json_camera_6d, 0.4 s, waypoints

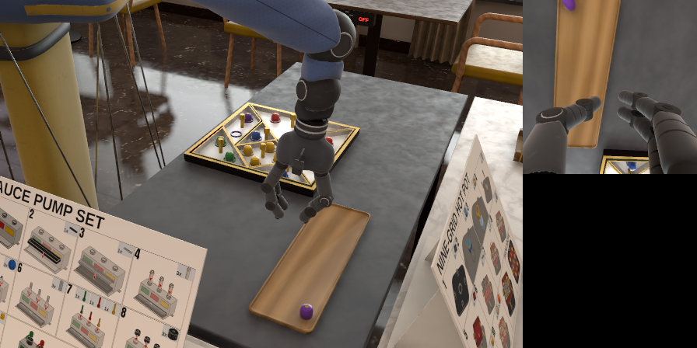R 65 71 1087, -14 84 53, -94 -29 21, 27, tips 0 -26 177, 15 24 178, -15 24 178. Base. Camera 737, 2 -85 -53
{"arm": {"position": [0.065, 0.071, 1.087], "rotation": [-0.327, 0.468, -0.821, -0.935, -0.287, 0.209], "gripper": 0.027, "thumb": [0.000, -0.026, 0.177], "index": [0.015, 0.024, 0.178], "middle": [-0.015, 0.024, 0.178]}, "base": [0.000, 0.000, 0.000]}

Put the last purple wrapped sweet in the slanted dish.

{"arm": {"position": [0.074, 0.110, 1.024], "rotation": [0.188, 0.504, -0.843, -0.977, 0.008, -0.212], "gripper": 0.027, "thumb": [0.000, -0.026, 0.177], "index": [0.015, 0.024, 0.178], "middle": [-0.015, 0.024, 0.179]}, "base": [0.000, 0.000, 0.000]}
